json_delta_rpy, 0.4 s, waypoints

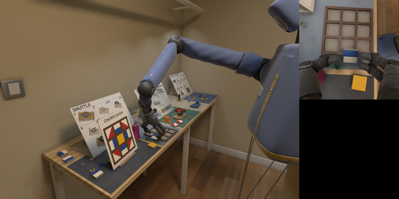R 711 -86 39, -12 -36 -93, -95 33 0, 50, tips 0 -36 160, 15 36 161, -15 36 161. Base. Camera 466 905 579, 26 -92 -29, -96 -27 0

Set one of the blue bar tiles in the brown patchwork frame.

{"arm": {"position": {"x": -5.4, "y": 1.0, "z": -7.2}, "grip": 0.32, "thumb": {"thumb_x": 0.0, "thumb_y": 0.0, "thumb_z": 0.2}, "index": {"index_x": 0.0, "index_y": -0.5, "index_z": 0.5}, "middle": {"middle_x": 0.0, "middle_y": -0.5, "middle_z": 0.5}}}
